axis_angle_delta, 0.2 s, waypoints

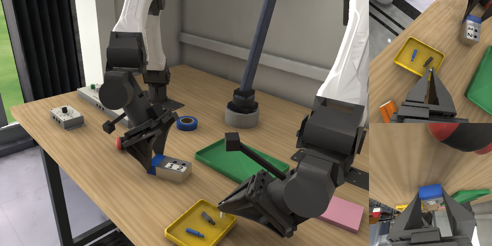R 350 -20 21, -15 55 -82, -97 -26 0, 50. L 387 206 45, 24 -59 -77, -93 -36 -1, 7. Camera 783 451 445, -67 -58 -46, -66 75 2

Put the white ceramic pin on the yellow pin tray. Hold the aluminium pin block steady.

right gripper: 4.5
left position: -0.1 0.0 -1.1; rotation: -0.31 0.95 -0.01 1.1; gripper: 0.2
